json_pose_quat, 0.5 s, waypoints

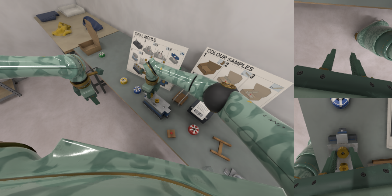R 495 63 90, 0 0 -100, 90 -43 0, 34. L 354 332 169, 0 0 -100, -70 -71 0, 39. Base. Camera 119 14 613, 55 11 -83, 19 -98 0
{"right": {"position": [0.495, 0.063, 0.090], "rotation": [0.001, -0.844, -0.536, 0.000], "gripper": 0.034}, "left": {"position": [0.354, 0.332, 0.169], "rotation": [0.000, 0.925, -0.381, 0.000], "gripper": 0.039}, "base": [0.000, 0.000, 0.000]}

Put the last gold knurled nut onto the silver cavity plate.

{"right": {"position": [0.491, 0.052, 0.114], "gripper": 0.041}, "left": {"position": [0.353, 0.332, 0.170]}}
